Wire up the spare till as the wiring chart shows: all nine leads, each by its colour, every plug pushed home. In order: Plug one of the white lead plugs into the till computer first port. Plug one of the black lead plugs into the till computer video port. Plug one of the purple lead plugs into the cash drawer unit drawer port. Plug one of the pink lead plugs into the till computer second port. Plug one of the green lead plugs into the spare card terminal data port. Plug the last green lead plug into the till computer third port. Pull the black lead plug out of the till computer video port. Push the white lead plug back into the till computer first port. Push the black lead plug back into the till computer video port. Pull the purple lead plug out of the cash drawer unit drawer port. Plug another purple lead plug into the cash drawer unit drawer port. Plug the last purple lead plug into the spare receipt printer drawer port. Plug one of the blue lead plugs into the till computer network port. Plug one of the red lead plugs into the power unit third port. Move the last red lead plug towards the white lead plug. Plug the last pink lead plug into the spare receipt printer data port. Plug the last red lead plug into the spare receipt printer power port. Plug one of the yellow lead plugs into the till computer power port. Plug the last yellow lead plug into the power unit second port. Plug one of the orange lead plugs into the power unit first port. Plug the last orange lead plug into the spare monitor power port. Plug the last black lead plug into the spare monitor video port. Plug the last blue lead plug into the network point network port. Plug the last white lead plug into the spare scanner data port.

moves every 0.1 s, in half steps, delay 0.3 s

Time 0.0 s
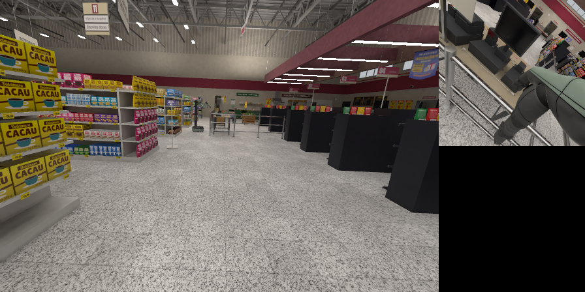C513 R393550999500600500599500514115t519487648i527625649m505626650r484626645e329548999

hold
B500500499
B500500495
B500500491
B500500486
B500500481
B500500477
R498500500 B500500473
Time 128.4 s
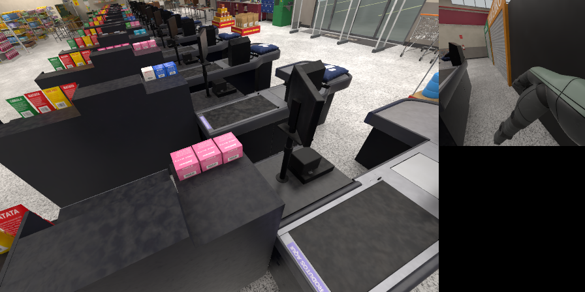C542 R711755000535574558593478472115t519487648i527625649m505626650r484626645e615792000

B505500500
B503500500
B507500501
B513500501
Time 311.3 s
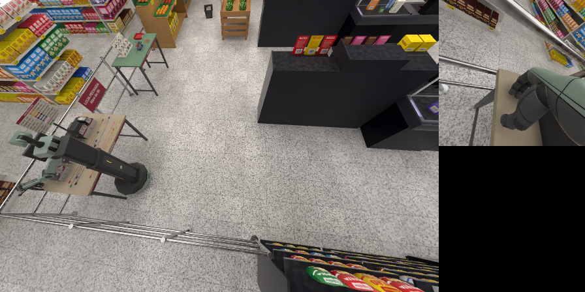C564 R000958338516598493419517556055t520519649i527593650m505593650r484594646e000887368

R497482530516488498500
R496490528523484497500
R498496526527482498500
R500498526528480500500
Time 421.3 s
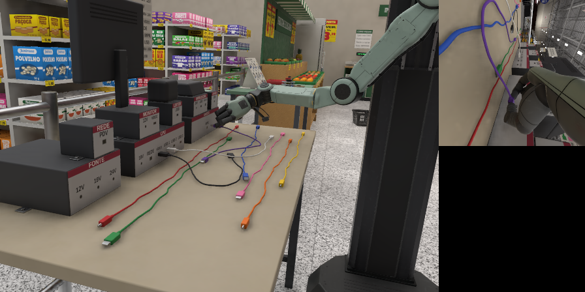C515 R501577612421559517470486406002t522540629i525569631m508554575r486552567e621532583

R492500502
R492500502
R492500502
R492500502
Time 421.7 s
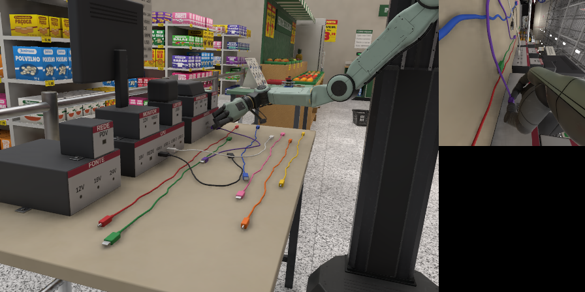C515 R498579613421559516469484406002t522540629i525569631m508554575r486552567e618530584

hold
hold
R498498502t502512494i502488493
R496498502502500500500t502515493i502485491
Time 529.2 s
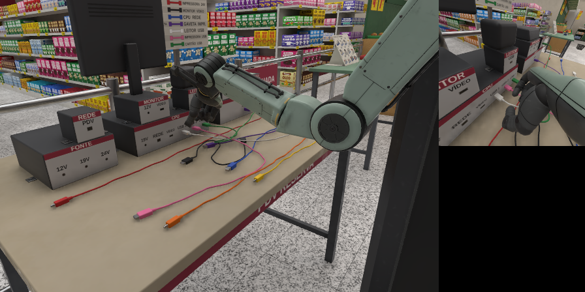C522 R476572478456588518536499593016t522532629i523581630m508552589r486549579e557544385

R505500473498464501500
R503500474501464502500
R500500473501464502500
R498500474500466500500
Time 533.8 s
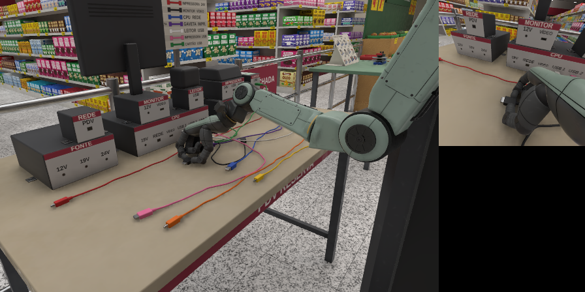C522 R474592446468588466425498566006t524537628i525572631m508553581r486549572e571550383

R501472506500518500500i504478487m500501498r500501498
R502470508501528502500t501520490i504480488m500501498r500501498
R504476507500534500500t501522489i504478487
R503480510500536500500r500501499
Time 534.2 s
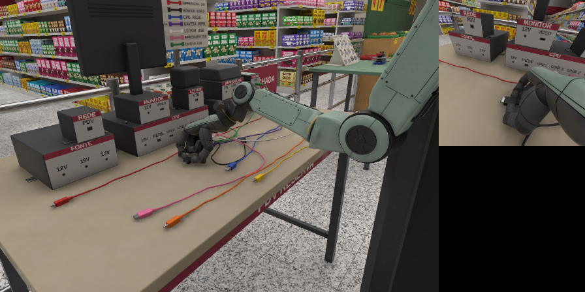C522 R474591447467588467427499568006t523538629i524572631m508553577r486550569e572550382

R501482515501536502500
R502486517500536500500i504478486
R502486517500536500500
R500486518500536500500
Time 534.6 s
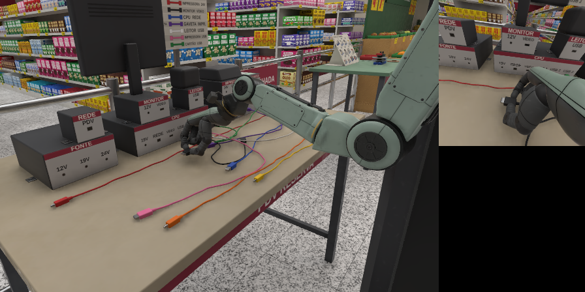C522 R474585449460588476446498584006t523538629i524572632m508554575r486551567e574552377

R499490516500536500500
R498492519500536500500
R498494519500536500500
R497496521500536500500
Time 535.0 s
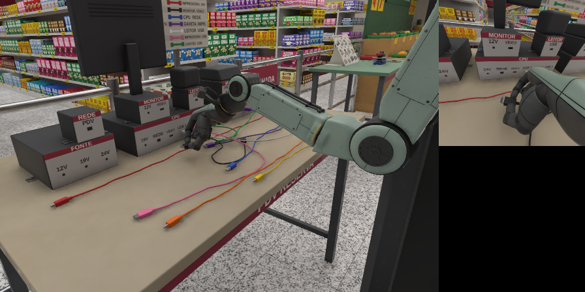C522 R474582454454588487471499596006t523538629i525572632m508554575r486552567e573552375

R496498520500536500500
R495500518502536499500
R496500520502536499500
R494502521500536500500
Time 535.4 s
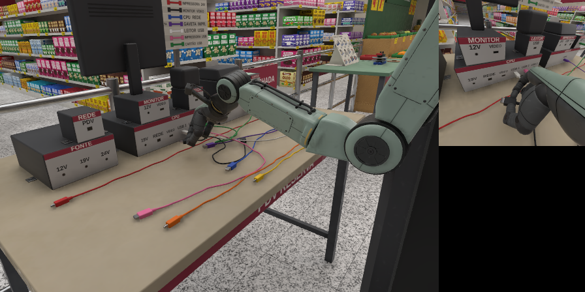C522 R473581459452588501499499600006t523538629i525572632m508554575r486552567e570552375

R494502519500536500500
R494504519500536500500
R492504520500536500500
R491506518500536500500
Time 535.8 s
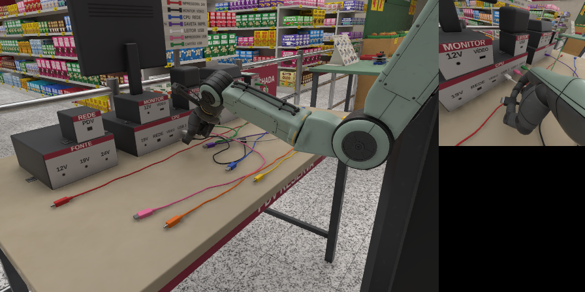C522 R472581464453587514527499596006t523538629i525572632m508554575r486552567e563549376

R491506518500536500500
R488506517500536500500
R485510520500530500500
R479516526499518498500
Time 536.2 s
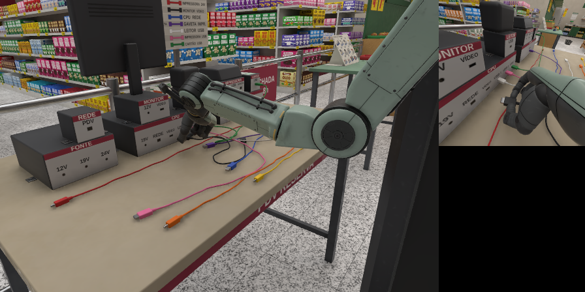C522 R471582469459587527553499585006t523538629i525572632m508554575r486552567e554545380

R480514523499508498500t503522488
R491506513
hold
Rt502521489i503480487
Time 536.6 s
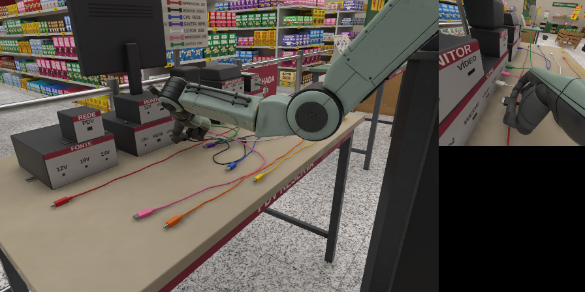C522 R468585474465587535570499572006t523538629i525572632m508554575r486552567e542537385

Rt501517492i502483490m500501499r500501499
Rt501512494i501487493m500501498
R495500504500504500500t501511495i502489494m500501499
R487500511499508498500
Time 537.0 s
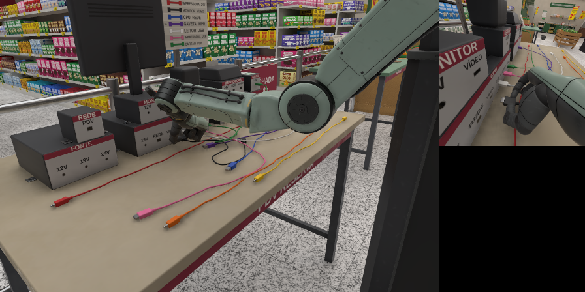C522 R466585476466587535571499571006t523538629i525572632m508554575r486552567e540535387

R483498515499508498500m500500501r500499501
R484500512499508498500t501512495i502488494
R489500510t501511495i502489494
R492498506t501512495i502488494m500499501
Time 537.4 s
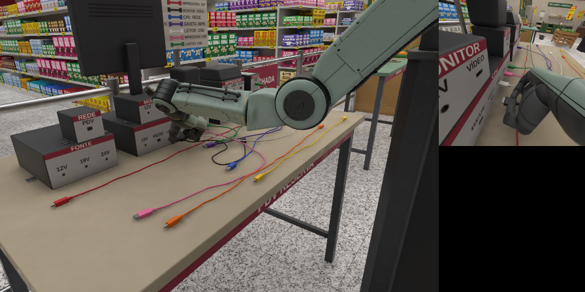C522 R465585477468587536573499569007t523537629i524572632m508555574r486553566e538532388

R494498505t501511495i502489494
R494498505
R495498507
R494500505
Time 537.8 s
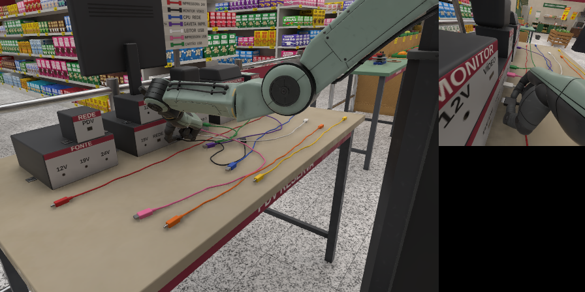C522 R462586479470588537575498566007t523537629i524572632m508554575r486552567e533527391

hold
R498500501
Rt502513494i503487493
Rt501511495i502489494
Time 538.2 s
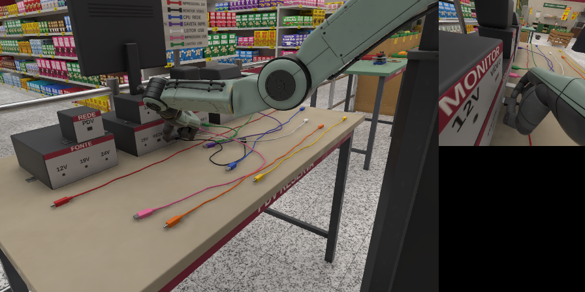C522 R461585481470588537575498566007t523537629i524572632m508554576r486552567e531525392

Rt502514494i503486492
Rt502516493i503484491
R497500504t503519491i504482489
Rt502520490i503480488
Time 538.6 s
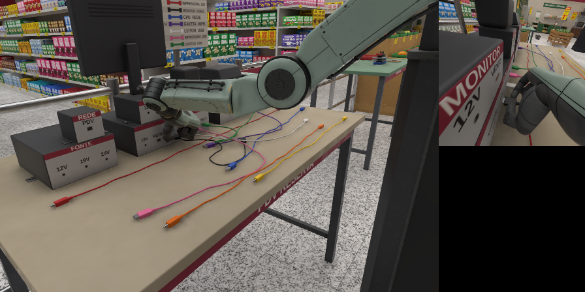C522 R461586481470588537575498566006t523538629i524572632m508554576r486552567e531524392

R497500504t503523489i504478487
R495500504
hold
R494498505i504478486
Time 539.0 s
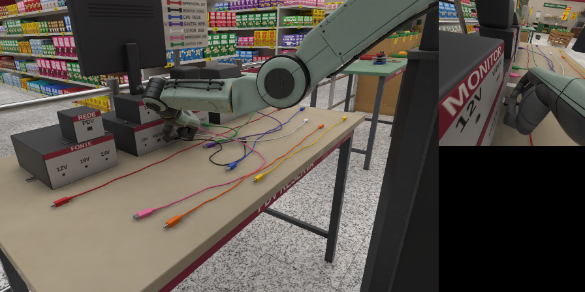C522 R461585481470588537575498566006t522538629i524572632m508554576r486552567e530524393

hold
R492500506
R492500506
R493498508
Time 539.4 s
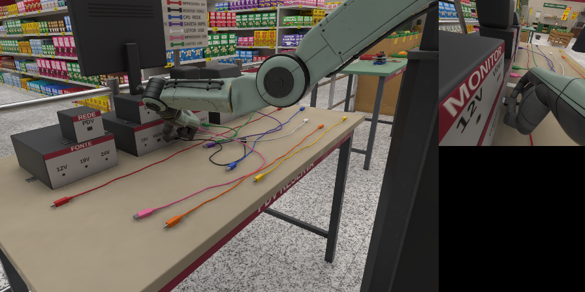C522 R461585481470588537575498566006t522538629i524572632m508554576r486552567e530523393

R493498508
R491500509
R491500509
hold
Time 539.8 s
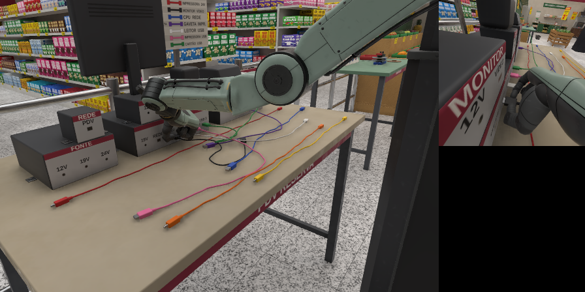C522 R460585481470588537575498566006t522538629i525572632m508554576r486552567e529523393

R491500509
hold
R489500510t507521489
hold
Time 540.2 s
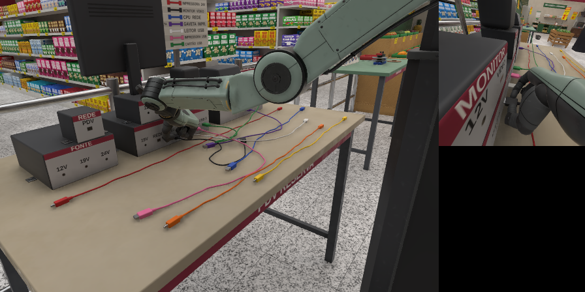C522 R460585482469588537575498566006t520539628i525573632m508554576r486552567e529522394

R492500506
R493500508
hold
hold
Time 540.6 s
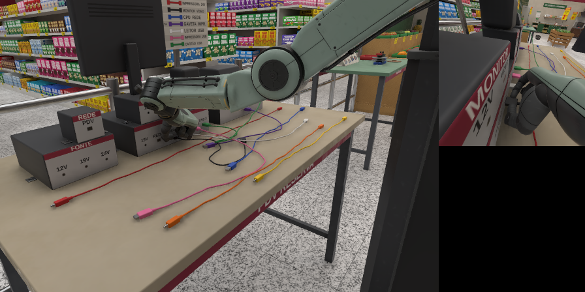C522 R459585482470588537575498566006t521538628i525572632m508554576r486552567e528521394

R495500504t505516493i502483491
R498500501t501505498i500495498
R498498501t500499500i499500500
R499496503i499501500
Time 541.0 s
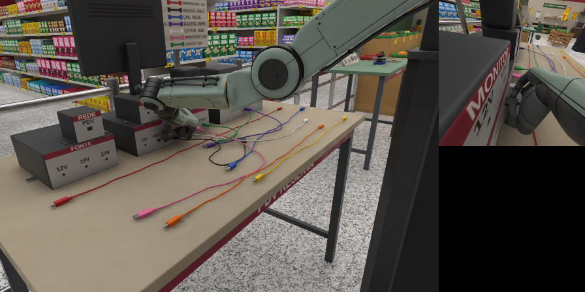C522 R459585482470588537575498566006t521538628i525572632m508554576r486552567e527520395

R502490499t500499500i500501500
R505480496t500499500i500501500
R513468489t500496500i500503500
R521462483t500495500i499506499m500499505r500498505
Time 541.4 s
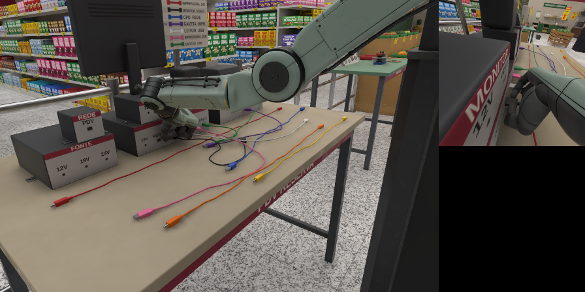C522 R459585482469588537575498566008t520537629i525574632m508554576r486552567e528521394

R530458474t501497500m500499507r500499506
R540456467t501500500i498503499m500500507r500499506
R545456465t501501500m500500507r500499507
R551456464499500498500t501501500i499500499m500500507
